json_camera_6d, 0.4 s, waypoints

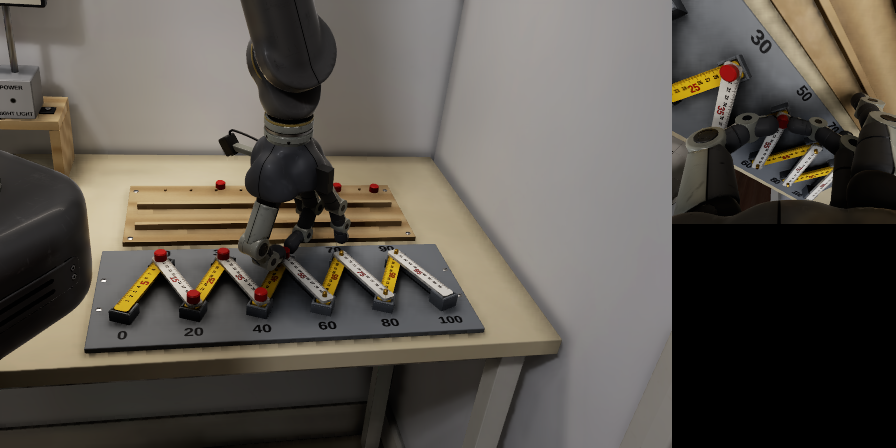R -69 41 906, -7 84 54, 55 -42 72, 10, tips 0 -19 156, 30 95 176, 0 14 159, -30 95 176. Camera 520, 10 -86 -50
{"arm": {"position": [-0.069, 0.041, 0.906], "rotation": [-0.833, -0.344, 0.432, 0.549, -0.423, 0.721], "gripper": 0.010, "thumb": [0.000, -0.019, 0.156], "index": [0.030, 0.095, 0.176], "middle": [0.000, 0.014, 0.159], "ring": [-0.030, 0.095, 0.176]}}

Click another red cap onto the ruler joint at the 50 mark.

{"arm": {"position": [-0.068, 0.041, 0.905], "rotation": [-0.833, -0.344, 0.433, 0.549, -0.422, 0.722], "gripper": 0.017, "thumb": [0.000, -0.023, 0.157], "index": [0.030, 0.095, 0.176], "middle": [0.000, 0.018, 0.160], "ring": [-0.030, 0.095, 0.176]}}
